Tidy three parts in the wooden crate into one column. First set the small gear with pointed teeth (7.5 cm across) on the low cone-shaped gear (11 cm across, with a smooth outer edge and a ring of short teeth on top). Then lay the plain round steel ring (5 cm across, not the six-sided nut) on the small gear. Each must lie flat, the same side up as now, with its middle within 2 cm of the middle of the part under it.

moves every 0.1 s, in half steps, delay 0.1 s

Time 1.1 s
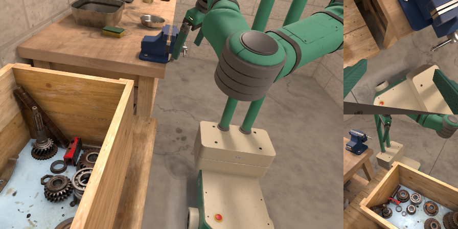C536 R527585469485594531562485577128e543543354

hold
Re500484496
Re498458490
Re500440487
Re502436488
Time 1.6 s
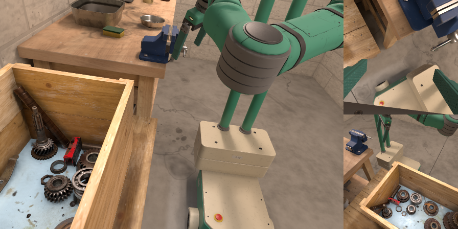C536 R527585469485594531562485577128e543535352

Re503436490
Re503456495
hold
hold
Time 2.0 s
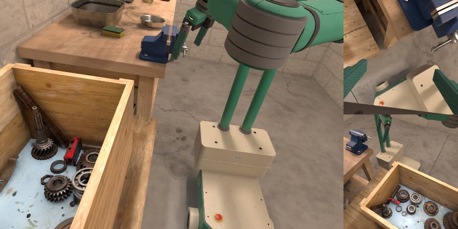C536 R527585469485594531562485577128e543526351

R507476499
R513452496
R506440480497498501500
R488440462
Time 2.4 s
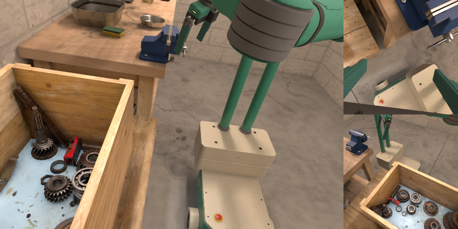C536 R529576467484594530561485578128e544520350

R468448440498496499500
R452458423498496499500
R442470416499496502500
R438480416498496504500
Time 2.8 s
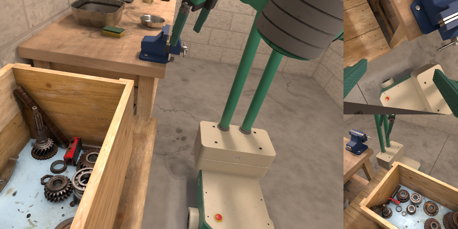C536 R520567452483594529559486579128e555516339

R436488415496496503500
R434494414497494501500e541514465
R433498416499494502500e538518470
R433500416498494504495e533514476
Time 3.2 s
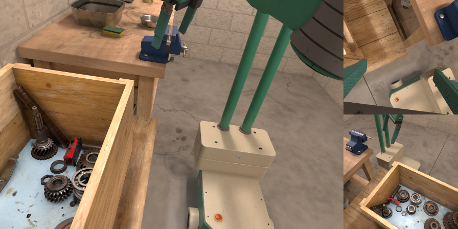C536 R506565434481594528557488581128e564519331

R433504416496496503500
R433508416496496503497
R432512418495494502500
R432514418495494502496
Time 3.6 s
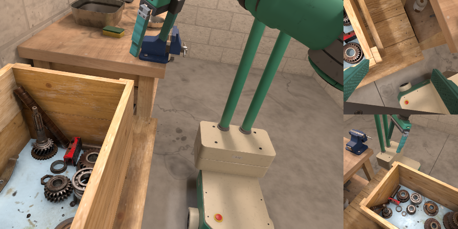C536 R491567415479595525554490584120e569521328

R433518420496494500500
R433522420494494499495
R432526422494494499500
R434530423494494499496
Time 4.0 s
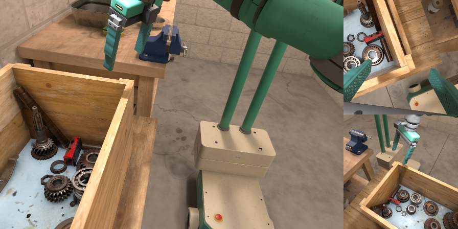C536 R477571398480596521551492586111e569522328

R434536423492496498500e479514514
R435540426493496496496
R438548429493494496500
R440554433493494496496
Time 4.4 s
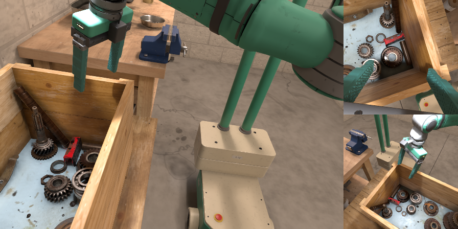C536 R463580381482597516547494588103e563525331

R442562438491496495500
R445568442491496495496
R449576446493494496500
R453582451493494496497
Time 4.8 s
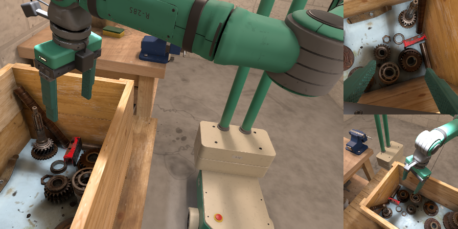C536 R451595368486598511544496590095e555529338

R458588460493496496500
R463592467493496496500
R469596473495496497500
R474596480494496499500
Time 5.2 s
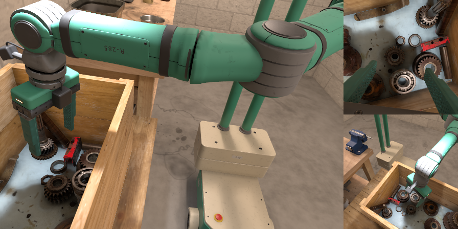C536 R443615360490599507542498591092e547537348

R482584486
R486564493497498501497
R493536496497498501497
hold
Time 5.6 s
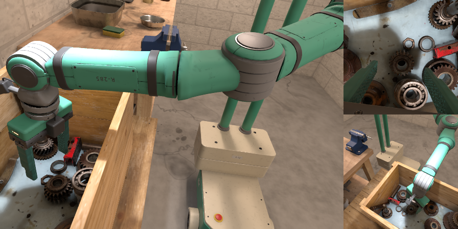C536 R440629357491599504540500592089e543544354

hold
hold
hold
hold
R504530502
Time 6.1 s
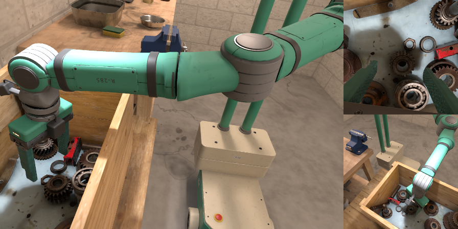C536 R440629357490599504540500592089e543544354

R509562505
R511582506
R510582503
R506572501
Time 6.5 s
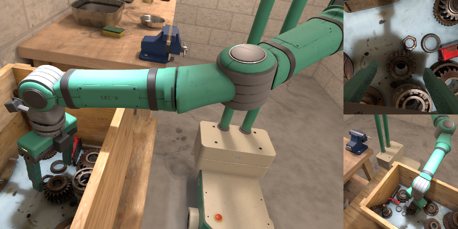C536 R442645358490599504540500592089e544552356

R503552499500500500500
R501534498
R502522501
R500510500
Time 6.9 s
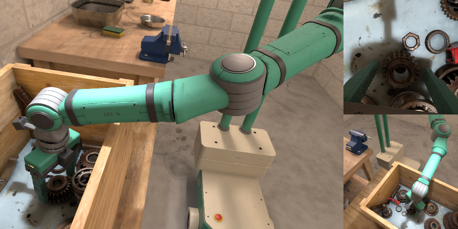C536 R443654358491599504540500592089e543556360

hold
hold
R500498500500500500461
hold
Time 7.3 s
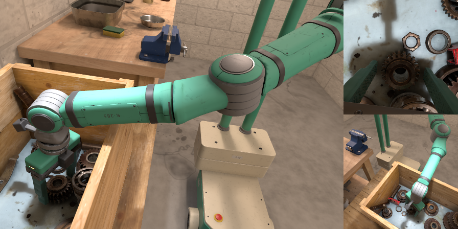C536 R443654358490599504540500592073e543557360

hold
hold
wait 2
R498488499
R496474500
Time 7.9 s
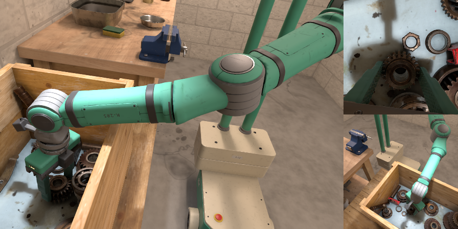C536 R443654358491599504540500592069e543556360

R489452508500502500500
R485438519500504500500
R491432538500504500500
R505438555500504500500
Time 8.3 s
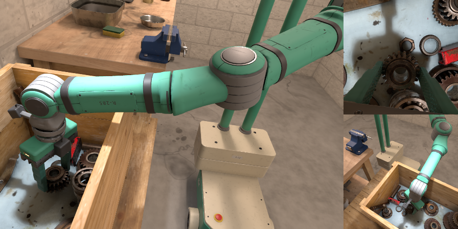C536 R441643363491599504542500591069e542551358

R526452563502506501500e525488461
R547464565502508501500
R562474559502506501500
R568484551501506498500
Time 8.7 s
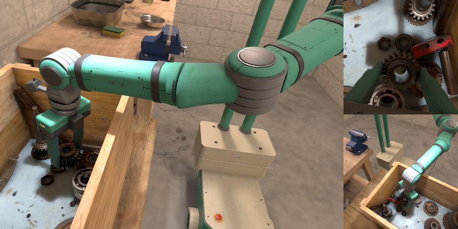C536 R449635376490599504546501589069e549549349

R560496536
R547504522
R526504511
hold
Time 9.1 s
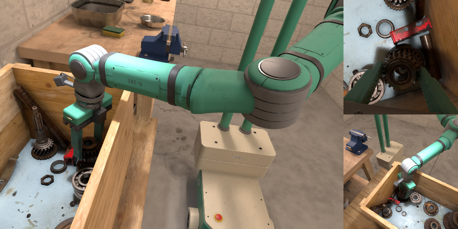C536 R459636382491599505548500588069e555550343

R500494500
hold
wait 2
R503508506
R508520511
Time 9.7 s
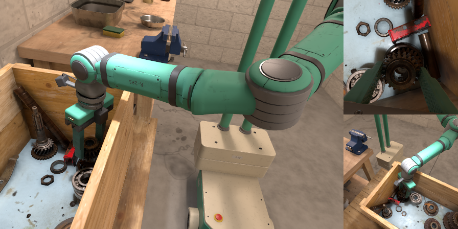C536 R459636382491599505547500588069e555550343

R508522511500502500500
R506516505
R504512502
R500512500500500500519
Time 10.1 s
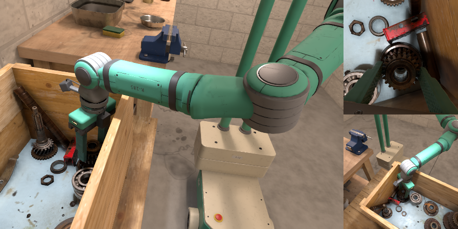C536 R461642384491599505548500588069e555553344

hold
R502500501
hold
hold
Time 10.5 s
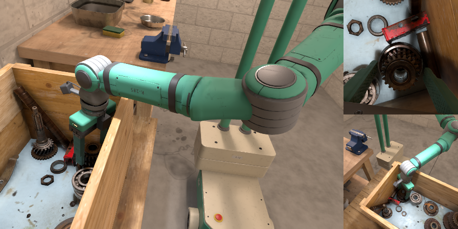C536 R461643384491599505548500588088e555553344

hold
R496474495500498500500
R490448493500492500500
R478442486501476503500
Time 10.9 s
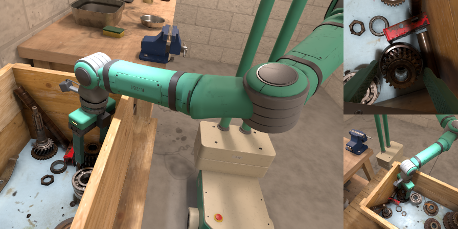C536 R460637383491599505546500589088e555550343

R466454482501462503500
R458468481501454503500
R455484483501452503495
R451496486501450503500
